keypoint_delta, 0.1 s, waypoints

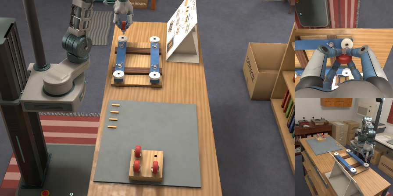R -110 1144 1904, -1 100 3, 73 -1 68, 27, tips 0 -22 156, 23 0 156, 0 24 156, -24 0 156. Base. Camera 1308, 2 67 75, 100 -2 0

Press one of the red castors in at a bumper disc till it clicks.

R501500503510499513489499493t500525485i461500473m500462474r539500474 B500500500
